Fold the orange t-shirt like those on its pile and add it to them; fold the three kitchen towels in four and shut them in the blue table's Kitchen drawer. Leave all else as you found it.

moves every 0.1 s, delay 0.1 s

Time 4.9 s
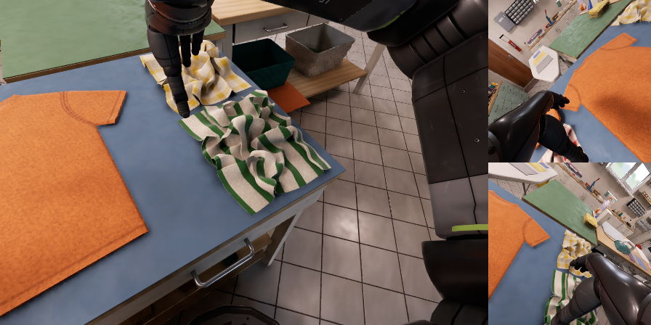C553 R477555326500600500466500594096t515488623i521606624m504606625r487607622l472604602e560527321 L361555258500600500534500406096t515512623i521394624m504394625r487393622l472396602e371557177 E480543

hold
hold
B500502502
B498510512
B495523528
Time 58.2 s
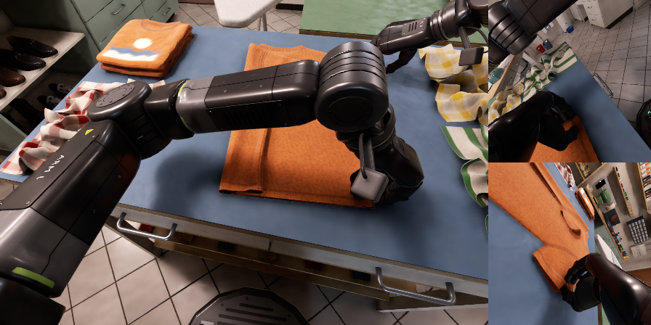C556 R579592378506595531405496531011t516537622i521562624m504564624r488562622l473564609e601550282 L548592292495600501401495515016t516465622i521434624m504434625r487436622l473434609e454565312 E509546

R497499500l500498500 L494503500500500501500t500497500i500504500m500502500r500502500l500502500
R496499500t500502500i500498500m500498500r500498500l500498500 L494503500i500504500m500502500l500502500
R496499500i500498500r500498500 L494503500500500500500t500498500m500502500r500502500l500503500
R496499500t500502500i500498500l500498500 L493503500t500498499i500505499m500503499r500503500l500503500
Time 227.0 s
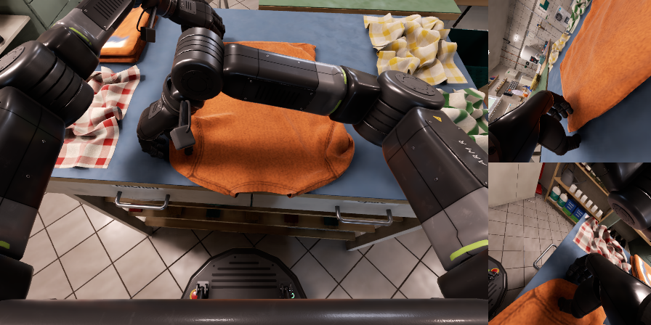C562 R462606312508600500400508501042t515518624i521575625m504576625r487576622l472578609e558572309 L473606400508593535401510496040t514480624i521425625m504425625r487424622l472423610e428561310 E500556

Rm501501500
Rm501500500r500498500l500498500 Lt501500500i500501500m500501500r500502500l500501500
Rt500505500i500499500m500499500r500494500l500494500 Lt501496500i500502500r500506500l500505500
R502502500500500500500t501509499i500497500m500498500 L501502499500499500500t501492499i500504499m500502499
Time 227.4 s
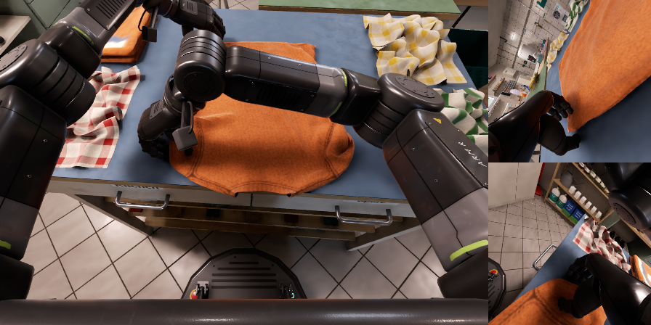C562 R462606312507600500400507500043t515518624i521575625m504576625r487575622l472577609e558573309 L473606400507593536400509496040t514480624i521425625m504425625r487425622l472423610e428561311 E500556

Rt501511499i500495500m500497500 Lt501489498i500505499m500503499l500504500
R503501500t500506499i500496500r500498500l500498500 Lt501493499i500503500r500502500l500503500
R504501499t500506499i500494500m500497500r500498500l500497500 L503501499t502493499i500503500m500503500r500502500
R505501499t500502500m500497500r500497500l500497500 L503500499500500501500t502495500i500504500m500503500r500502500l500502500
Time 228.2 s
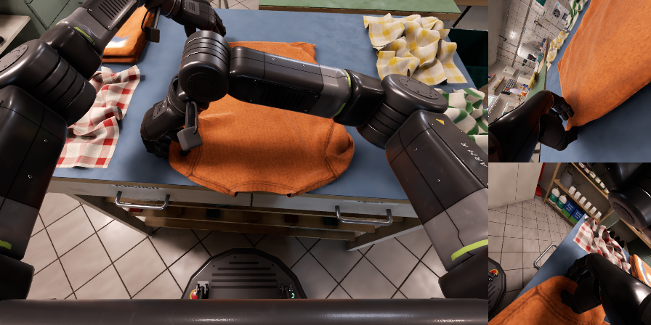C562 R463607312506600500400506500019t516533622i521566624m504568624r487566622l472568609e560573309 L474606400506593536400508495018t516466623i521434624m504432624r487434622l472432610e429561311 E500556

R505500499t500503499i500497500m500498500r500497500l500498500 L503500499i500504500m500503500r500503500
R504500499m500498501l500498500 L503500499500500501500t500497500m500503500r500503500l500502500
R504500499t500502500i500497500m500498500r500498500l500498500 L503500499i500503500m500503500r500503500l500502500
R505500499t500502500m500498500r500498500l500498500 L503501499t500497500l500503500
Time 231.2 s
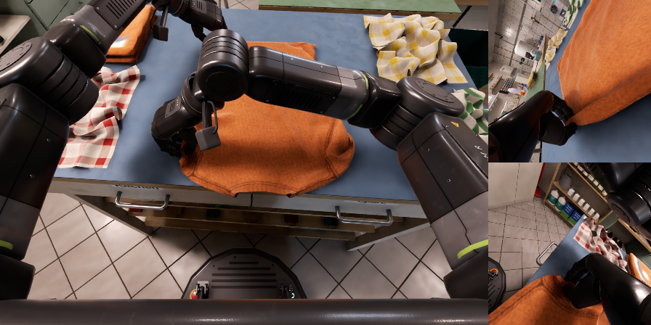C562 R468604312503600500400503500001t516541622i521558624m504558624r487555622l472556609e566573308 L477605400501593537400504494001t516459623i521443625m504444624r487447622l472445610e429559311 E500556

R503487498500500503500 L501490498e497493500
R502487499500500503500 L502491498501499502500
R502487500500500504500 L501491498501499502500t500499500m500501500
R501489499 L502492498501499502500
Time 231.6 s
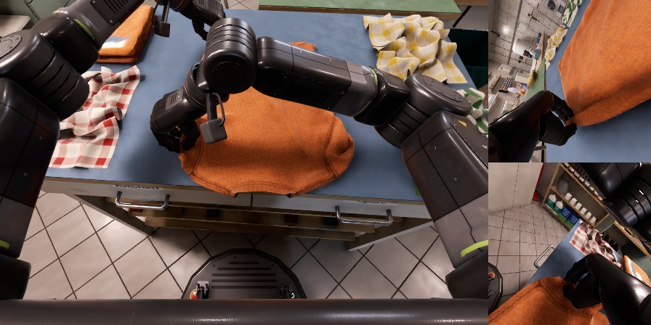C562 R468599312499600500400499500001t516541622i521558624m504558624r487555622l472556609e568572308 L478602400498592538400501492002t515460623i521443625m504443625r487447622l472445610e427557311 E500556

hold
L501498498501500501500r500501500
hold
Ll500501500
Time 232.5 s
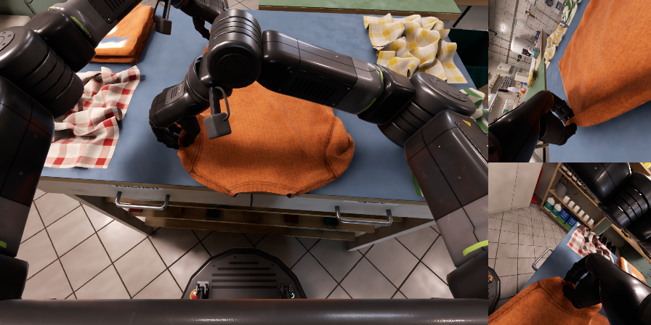C562 R468597312497600500400497500001t516541622i521558624m504558624r487555622l472556609e568572308 L478601400496592539400500492001t515460623i521443625m504444625r487448622l472446610e426556310 E500556

hold
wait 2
Re502494501 Lm500501500
Re506481504
Re508470506
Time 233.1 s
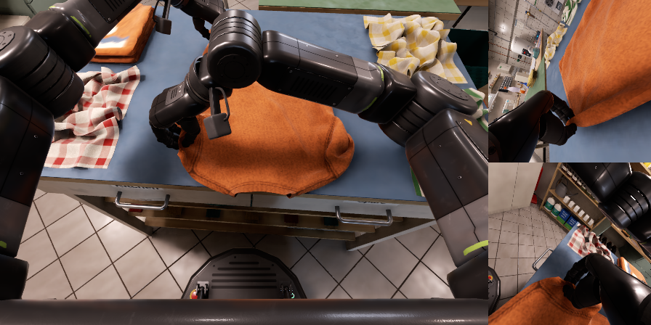C562 R468597311497600500400497500001t516541622i521558624m504558624r487555622l472556609e569569309 L478601400496592540400500492001t515460623i521444625m504444625r487448622l472446610e426556310 E500556

Re508465506 Lt500498499r500501500
Re507463504
Re505462503
Re503469501
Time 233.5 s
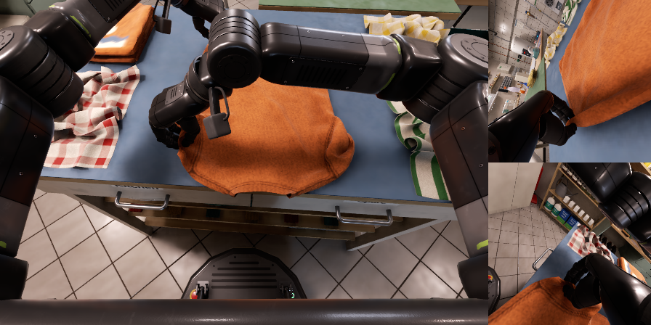C562 R468597311497600500400497500001t516541622i521558624m504558624r487555622l472556609e571555310 L478601400496592540400500492001t515460623i521444625m504444625r487448622l472446610e426556310 E500556

hold
hold
hold
hold
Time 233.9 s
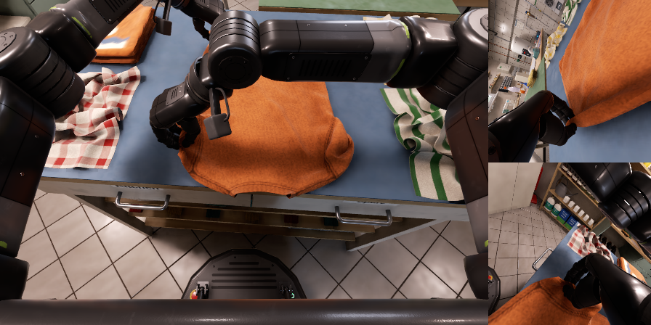C562 R468598312497600500400497500001t516541622i521558624m504558624r487555622l472556609e572551311 L478601400496592539400500492001t515460623i521444625m504444625r487448622l472446610e427556311 E500556

hold
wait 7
R503495499500500502500 L502497499500499501500
R505492499500500503500 L503496499501499503500
R508489499500500504500 L505494499501499504500
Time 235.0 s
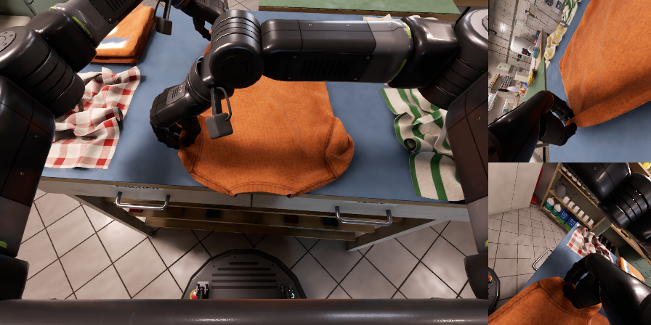C562 R469596312495600500400495500001t516541622i521558624m504558624r487555622l472556609e574551310 L478600400495592540400498491001t515460623i521444625m504444625r487448622l472446610e427556311 E500556

R508490499500500504500 L505495499502499504500
R509490499500500504500 L505495499501498503500
R509492499500500504500 L504496499502498503500
R510493500500500504500 L505495499501498503500
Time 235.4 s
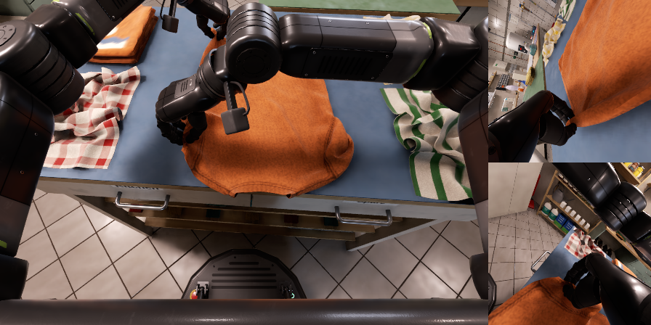C562 R472593312490599500401490500001t516541622i521558624m504558624r487555622l472556609e579552309 L479599401490591541401494489001t515460623i521444625m504444625r487448622l472446610e428554311 E500556

R510493499500500504500 L505496499502499504500
R511493499500500504500 L506496499502499504500
R512494499500500504500 L506497499502498504500
R513495499500500504500 L506497499502498503500
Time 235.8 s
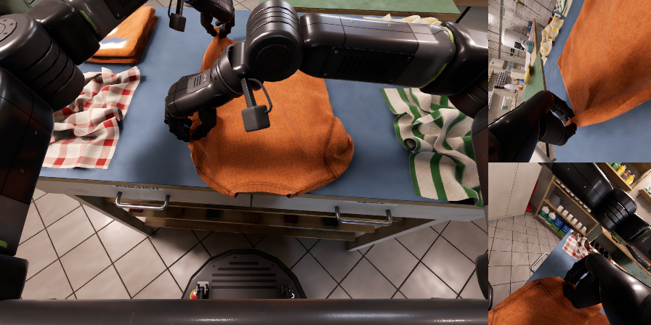C562 R476591312484599500401484500001t516541622i521558624m504558624r487555622l472556609e585553307 L481598401484589543401489487001t515460623i521444625m504444625r487448622l472446610e429552311 E500556

R514495499500500504500 L507497499502498503500
R515496499500500505500e520503491 L507497498502498503500
R515497499500500505500 L508497498502499504500
R515497499500500504500 L508498498502499504500
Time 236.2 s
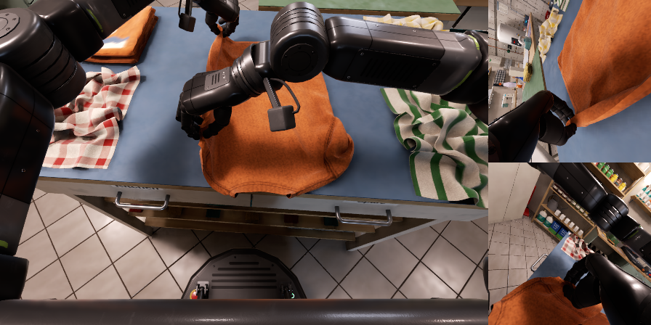C562 R481589312478597500403478501001t516541622i521558624m504558624r487555622l472556609e592554303 L484597401479587545402485484001t515460623i521444625m504444625r487448622l472446610e430551311 E500556

R515497499500500504500 L508498499502498503500
R515500499500500504500 L507499499502498503500
R515502499500500504500 L506500499502498503500
R515504499500500504500 L507501499502498504500
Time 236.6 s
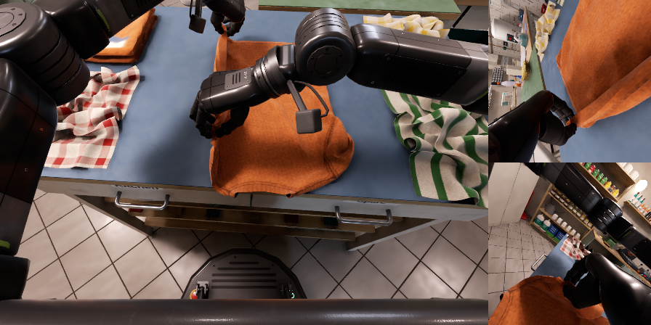C562 R487589312472596500404472501001t516541622i521558624m504558624r487555622l472556609e599557299 L486597401474585546404481481001t515460623i521444625m504444625r487448622l472446610e433550312 E500556

R515506498500500504500 L507502499501498504500
R515508499500500504500 L508503499501498503500
R515509499500500504500 L507503499501498503500
R514508499500500503500 L506503499502498503500
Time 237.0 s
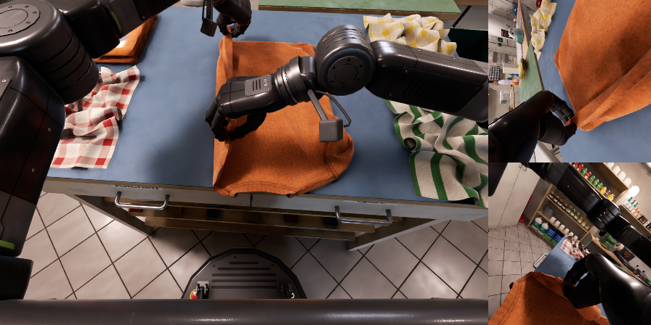C562 R493592312467594500406467501001t516541622i521558624m504558624r487555622l472556609e606562293 L489598401469583547405477478001t515460623i521444625m504444625r487448622l472446610e436549312 E500556

R512508499500500503500 L505503499502499504500
R510508499500500503500 L505503499501499503500
R509508499500500503500 L504503499501499502500
R508507499 L504503499
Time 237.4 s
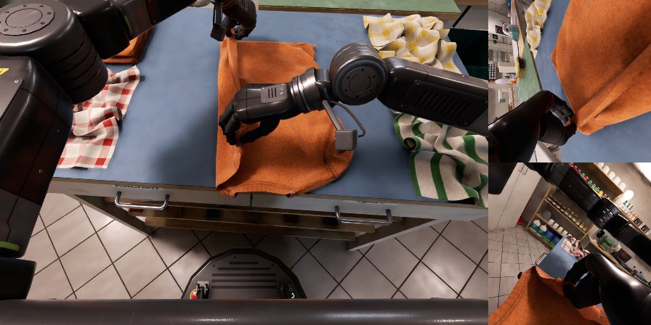C562 R497595312463593500407463501001t516541622i521558624m504558624r487555622l472556609e610565288 L491600401465581548407473476001t515460623i521444625m504444625r487448622l472446610e439549313 E500556

R508507499500500502500 L504502498501499502500
R507507499 L504502499
R507508499500500502500 L503502499500499502500
R506508499500500502500 L502503499500499501500
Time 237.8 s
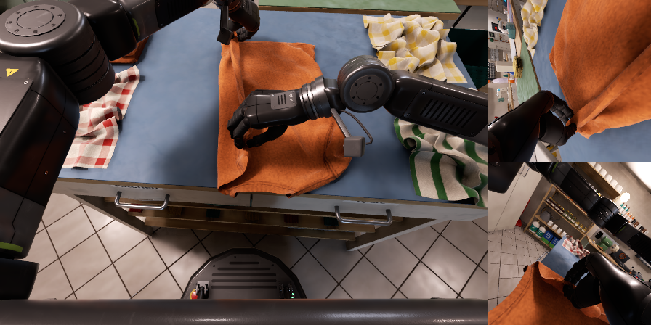C562 R500598312461592500408461500001t516541622i521558624m504558624r487555622l472556609e613568285 L493601401462580548408471475001t515460623i521444625m504444625r487448622l472446610e442550313 E500556

R506509499500500502500 L503503499501499502500
R505508499500500502500 L502502499501499502500
R503507499 L502502499501499502500
R501504499500500501500 L500501499
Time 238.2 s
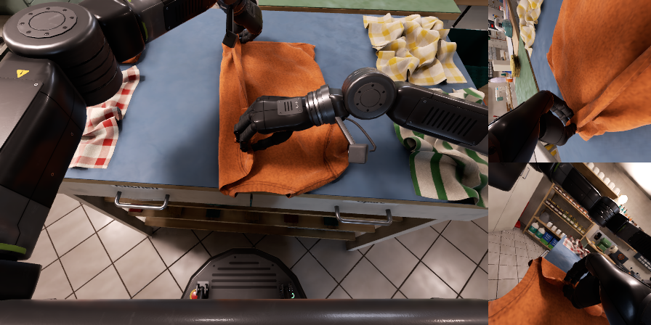C562 R502602312458591500409458501001t516541622i521558624m504558624r487555622l472556609e614571282 L494603401460578548409469473001t515460623i521444625m504444625r487448622l472446610e444550313 E500556

hold
hold
R499499499
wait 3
R498499499 L498499499
hold
hold
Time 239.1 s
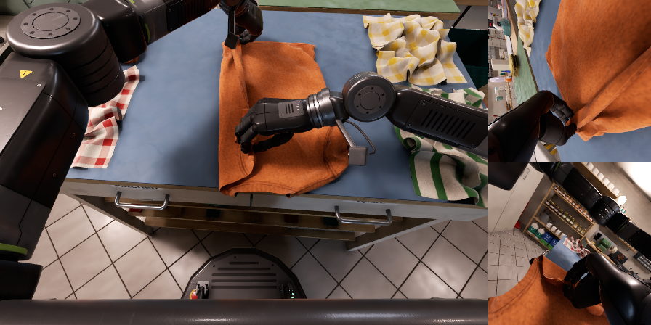C562 R502603312458591500409458501001t516541622i521558624m504558624r487555622l472556609e614571282 L494603401459578548409469473001t515460623i521444625m504444625r487448622l472446610e444550313 E500556

R498499499
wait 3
R499499499500500499500 L501499499500500499500
R499499499500500498500 L503499499500500498500
Re499495503 L504499499500501498500
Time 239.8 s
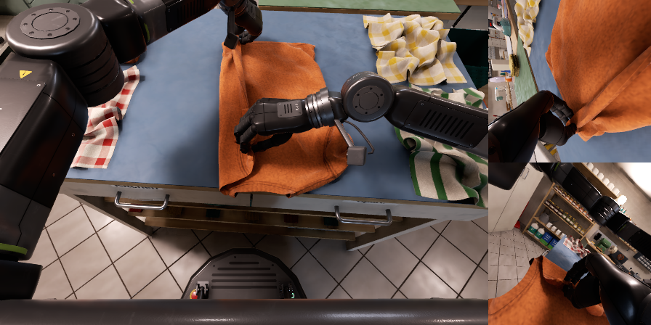C562 R502603312458591500409458501001t516541622i521558624m504558624r487554622l472556609e614571282 L494603401460578548409469473001t515460623i521444625m504444625r487448622l472446610e445551313 E500556

R499500498500500497500 L503499498500502498500
R498500498500500496500 L501499498500502496500t500499500r500498500l500499500
R498499499500500494500 L499499498500503495500t500503501i500498500m500497500r500494500l500495500
R498499499500500493500t500501500i500498500m500499500r500502500l500502500 L498499499500503494500t500506501i500497500m500496500r500492500l500493500
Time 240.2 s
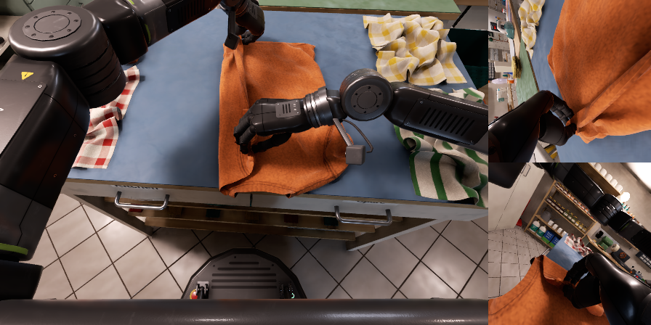C562 R502603311462593500407462501001t516541622i521558624m504558624r487554622l472556609e613568284 L496603401464580548407473475001t515460623i521444625m504444625r487448621l472445610e443552313 E500556

R499499500501500493500t500494502i500502501m500503501r500506500l500506500 L497499499499503495500t500506501i500496500r500493500
R499499499500500493500t499490502i500505501m500505501r500509500l500507500 L498499498499503495500t500506501i500496501m500496501r500494500l500494500
R499498499500500493500m500504501r500506500l500506500 L498498498500503495500i500497500
R499499499500500493500t500490501i500507500m500506500r500507500l500508500 L498499498500503494500t500505500i500496500m500495500r500495500l500494500
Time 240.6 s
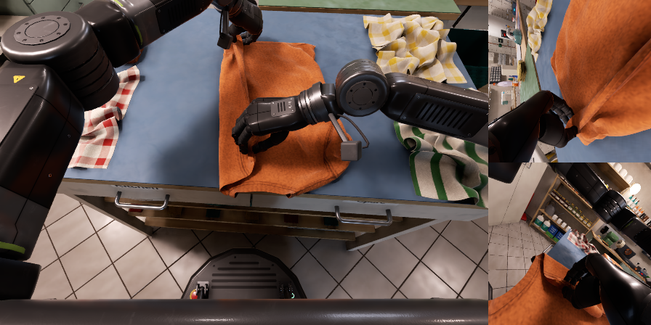C562 R502603312471596500404471501011t515535624i521561625m504562625r487561622l472562609e611565287 L496603401472582549404479480013t515467624i521439626m504439625r487439621l472437610e439553312 E500556

R499499499500500493500t500497501i500502500m500502500r500502500l500503500 L498499498500503494500t500502500i500498500m500498500r500499500l500498500
R499499499500500493500t500493500i500506500m500506500r500506500l500507500 L498500498499503494500t500505500i500495500m500495500r500495500l500495500
R499498499500500494500t500498500i500502500m500502500r500502500l500502500 L498499498499503495500t500502500i500498500m500498500r500498500l500498500e495502499
R501499499500500495500t500496500i500504500m500504500r500505500l500504500 L500499498500503496500t500504500i500496500m500496500r500496500l500496500
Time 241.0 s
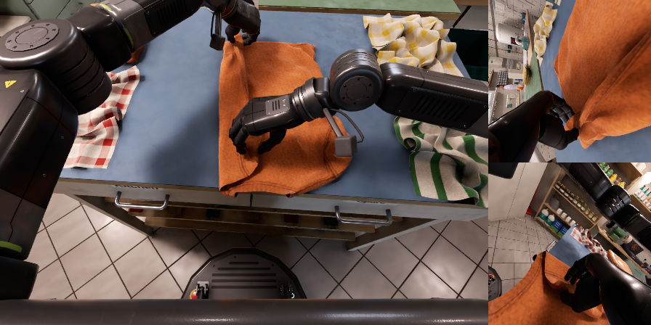C562 R503603311480598500402480501024t515527625i521566625m504567625r487567622l472569609e609562290 L496604401480585550402487484021t515471624i521435625m504435625r487434621l472432610e436555312 E500556

R502499499500500496500t500499500i500501500m500501500r500502500l500501500 L502499498500502497500i500498500m500498500l500498500
R504500498t500498500i500502500m500502500r500502500l500502500 L506500498i500498500m500498500
R506500499500500498500t500498500i500502500r500501500 L508499499500501498500t500502500i500499500m500499500r500499500l500499500
R508500499500500498500l500502500 L511499498500501498500i500499500
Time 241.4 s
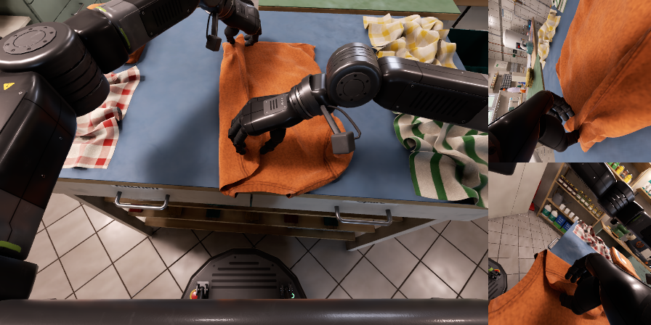C562 R504603311484599500401484501029t515525624i521569625m504569625r487570622l472571609e609561290 L497604401484585550401490486027t515474624i521432625m504432625r487432621l472430610e437556312 E500556

R509499499500500498500m500501500r500501500 L512499498500501498500i500499500m500499500r500499500l500499500
R510499499500500498500 L514499497500501498500
R512499499500500497500t500499500m500501500 L514499497500501498500i500499500m500499500r500499500l500499500
R513499500 L514499497500501498500t501501500
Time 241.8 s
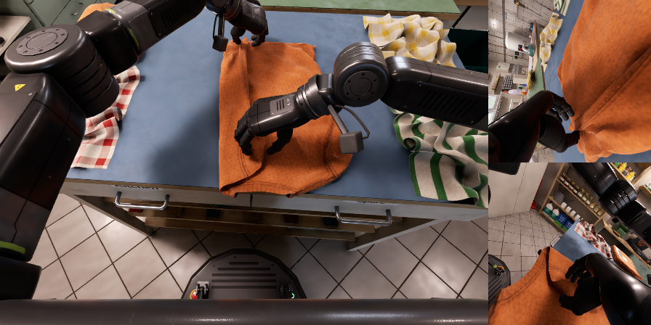C562 R508604311487599500401487501031t515524625i521570626m504570625r487571622l472573609e611561288 L502604400488586550401493488029t514475624i521431625m504431625r487431622l472429610e440556312 E500556

R513499500501500498500i500501500m500501500r500501500 L513499498501501498500i500499500m500499500r500499500l500499500
R513500500500500498500e508495493 L511499498501501498500
R513500499500500497500l500501500 L510499498500501498500t500501500i500499500r500499500l500499500
R514499500500500497500 L507499498500501498500
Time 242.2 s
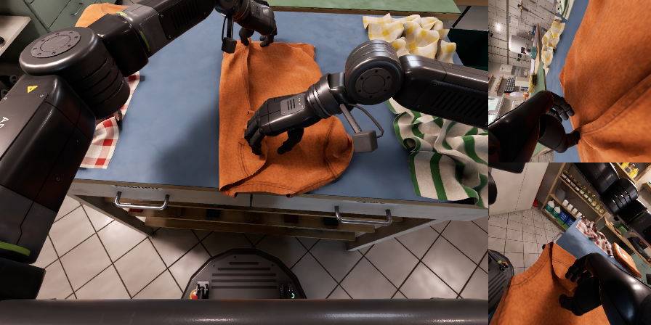C562 R514604312490599500401490501033t515523624i521571626m504571625r487572622l472573609e614559285 L508604400490586550401495489031t515476624i521430625m504430625r487430622l472428610e444557312 E500556

R514498499500500497500t501499500 L504498498500501498500t500501500i500499500m500499500r500499500l500499500
R514495500500502498500 L502496498499500497500
R514492500500504497500t500499500i500501500m500501500 L500492497498499496500t500501500i500499500m500499500r500499500l500499500
R516486501500506497500 L498487495498498496500
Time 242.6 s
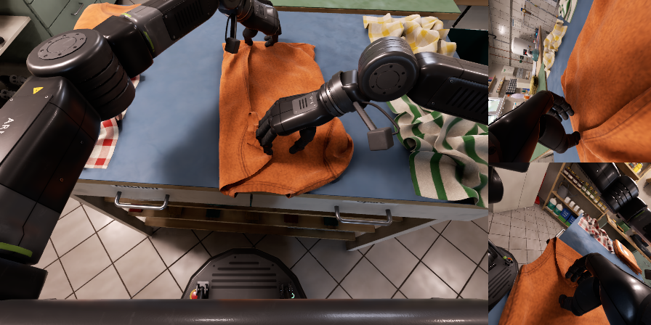C562 R519603312493600500400493502034t515522624i521571626m504571625r487572622l472574609e618557282 L510604399493587549401499489032t515477624i521429625m504429625r487429622l472427610e444558312 E500556

R517481502500507497500 L497482493498498496500t500501500i500499500m500499500r500499500l500498500
R518475502500507497500 L496477491498498496500t500501500
R518472502500506497500t500499500r500501500l501501500 L497474490498498496500t500501500i500499500m500499500e485487500
R519470502500506497500 L496472490498498496500t500501500e485485500
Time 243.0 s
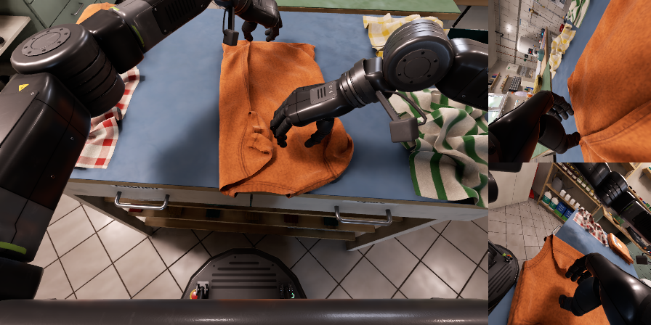C562 R527595313497600500401497511035t515522624i521572626m504572625r487572622l472574609e621553277 L509597397497588547401503487034t515478624i521428625m504428625r487428622l472425610e438554312 E500556

R519470503499506498500l500501500 L496473490497498496500
R512479502 L496482492498499497500
R505491500500502499500
hold
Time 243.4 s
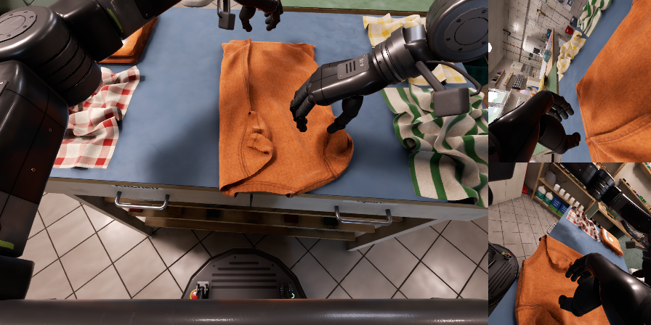C562 R533586314499600500402499517036t515521624i521572626m504572625r487573622l472575609e624550274 L508589394500590544401507485035t515478624i521428625m504428625r487428622l472425610e434551312 E500556

hold
R498499499
R490499501500498498500t500499500i500501500m500501500r500501500l500501500
R476501504499496496500
